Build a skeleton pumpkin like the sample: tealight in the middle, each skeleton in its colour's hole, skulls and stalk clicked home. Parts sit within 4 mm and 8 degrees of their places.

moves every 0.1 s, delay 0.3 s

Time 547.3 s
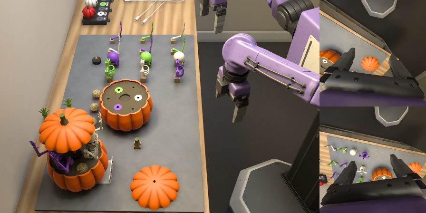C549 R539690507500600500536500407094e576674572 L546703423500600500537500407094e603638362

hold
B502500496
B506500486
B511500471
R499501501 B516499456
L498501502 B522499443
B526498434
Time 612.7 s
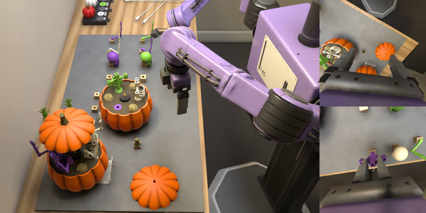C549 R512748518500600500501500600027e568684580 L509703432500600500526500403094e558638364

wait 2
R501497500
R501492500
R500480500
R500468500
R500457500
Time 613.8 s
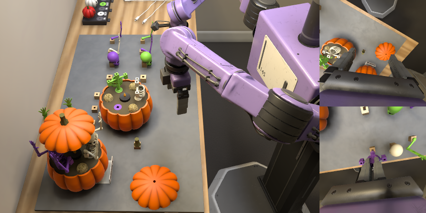C549 R512738518500600500501500600012e569684580 L509703432500600500526500403094e558638364

R470444468500532499500
R459444455500544499500
R451444447500552500500e422473460
R447447441500557500500
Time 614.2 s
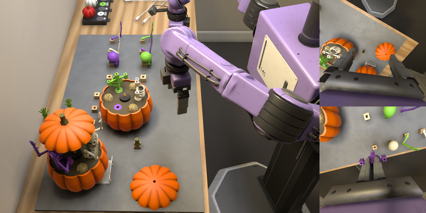C549 R509721514500600500514500599012e563682579 L509703432500600500526500403094e558638364

R446452440500559501500
R446464439500560501500
R446476440500560501500e453469441
R446490440500561501500
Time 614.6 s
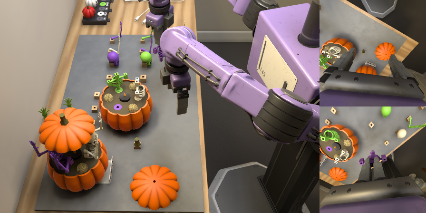C549 R496705501501600500557499582012e540674569 L508703432500600500526500403094e558639364

R445502441500560501500
R446516442500559501500
R449529446500556501500e473496439
R457543455500547501500e478507449
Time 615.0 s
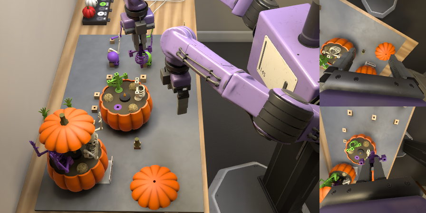C549 R478696480501600500597499524012e523663550 L509703432500600500526500403094e558639364

R467551465500536502500e482517462
R478552479500523502500e488520478
R488546489499513502500e492520491
R495534496499506501500
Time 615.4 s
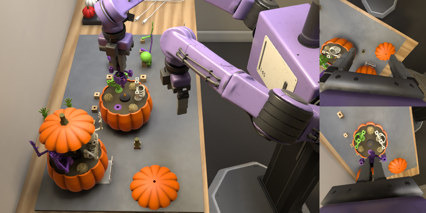C549 R463704464502600500595499468012e514660530 L509703432500600500526500403094e558639364

R498522500
R499512501
hold
hold
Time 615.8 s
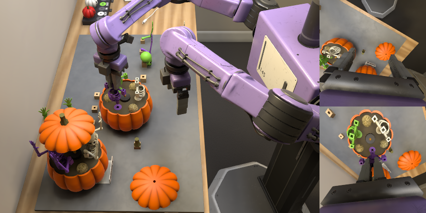C549 R458718459500600500588500453012e511665525 L509703432500600500526500403094e558639364

hold
hold
hold
hold
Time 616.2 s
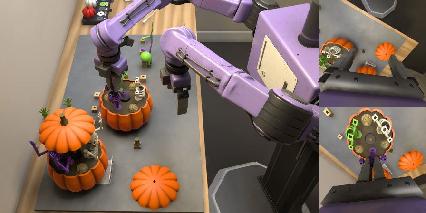C549 R458720460500600500588500453012e511666525 L509703432500600500526500403094e558639364

R500500500
R500502500
R500504500
R500506500
R500506500
R500506500
R500506500
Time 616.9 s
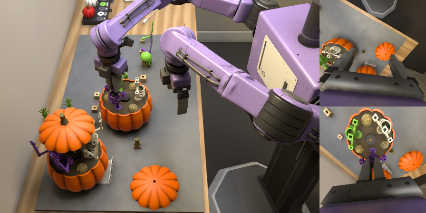C549 R458720460500600500588500453012e511667525 L509703432500600500526500403094e558639364

R500507500
R500507500
R500507500
R500507500
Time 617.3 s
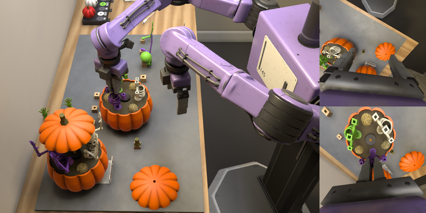C549 R458722460500600500588500453012e511667525 L509703432500600500526500403094e558639364

R500507500
R500507500
R500507500
R500507500
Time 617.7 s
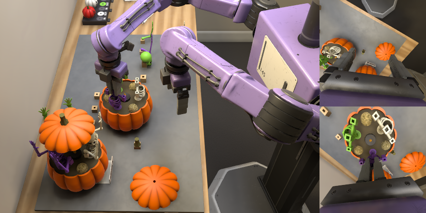C549 R458724460500600500588500453012e511668525 L509703432500600500526500403094e558639364

R500505500
R500503500
R500500500
hold
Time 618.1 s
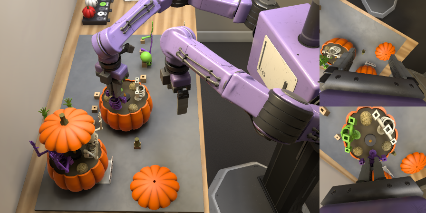C549 R458727460500600500588500453012e510669525 L509703432500600500526500403094e558639364

hold
hold
hold
hold
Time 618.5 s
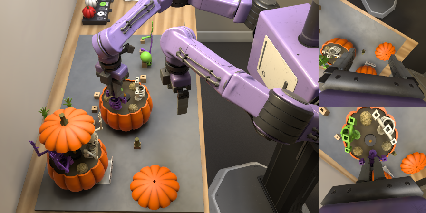C549 R458727460500600500588500453012e510669525 L509703432500600500526500403094e558639364

R500500500500500500512 L501500496
R500499500 L502500491
R500496500 L505500482
R500490500 L507500474
R501482500 L507500474
R501477501 L506500479
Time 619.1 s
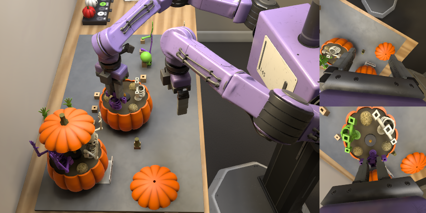C549 R458727460500600500588500453024e510669525 L509703431500600500526500403094e558639364

R502480506500499500500 L504499488
R504487516500498500500
R509494533501495500500e509500530
R513498549501493500503e515505545 L500500500
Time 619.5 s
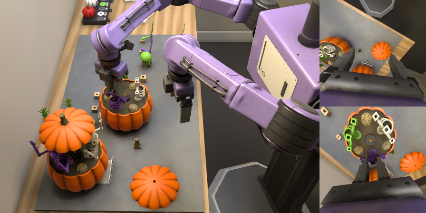C549 R458723460500600500588500453024e511667525 L511703423500600500526500403094e561639357

R518499564501491500500
R520500573500490500500
R522499578500489500500
R523500580500489500500
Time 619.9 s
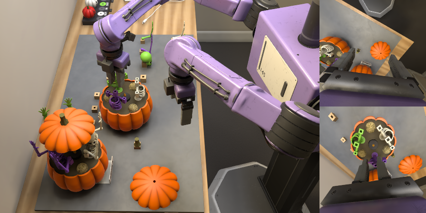C549 R460719467500600500590500457027e513666533 L511703422500600500526500403094e562639356

R523500581501489500500e545517557
R524501581501489500500
R523501582501489500500
R523502582501489500500
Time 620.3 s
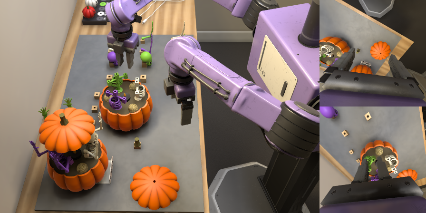C549 R466719490499600500594501467027e524668552 L511703422500600500526500403094e562639356

R523508582501489500500
R523517581501489501500
R523530581501489501500
R523542579501489500500
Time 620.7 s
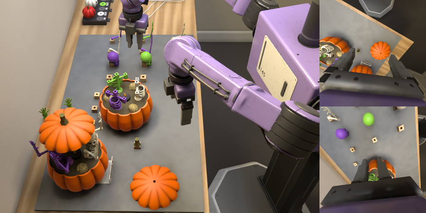C549 R473719512499600500597501477027e539674568 L511703422500600500526500403094e562639356

R521547573502490500500
R518545562501491500500
R513534544
R509522528501496500500
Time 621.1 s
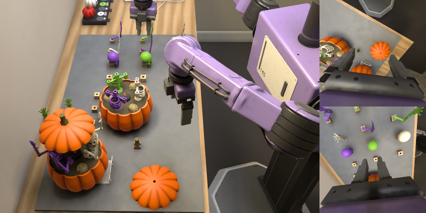C549 R479725537497600500599503489027e557681577 L511703422500600500526500403094e562639356

R505512514
hold
hold
R500500500
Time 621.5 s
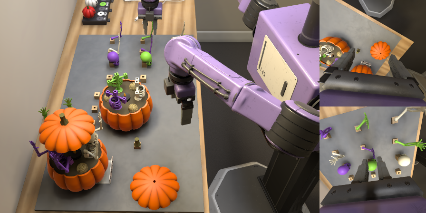C549 R485739557497600500600503498027e567686580 L511703422500600500526500403094e562639356

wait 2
R500502499
R500507499
R500517499
R500526500
